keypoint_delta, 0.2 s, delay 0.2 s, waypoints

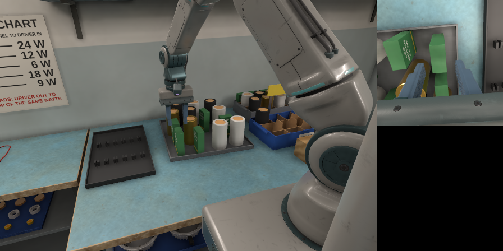R -50 346 717, 1 100 0, -97 0 -23, 44. Base. Camera 486, -1 45 89, 100 3 0

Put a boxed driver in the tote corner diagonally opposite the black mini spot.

R505540500500500501500500499 B500500500
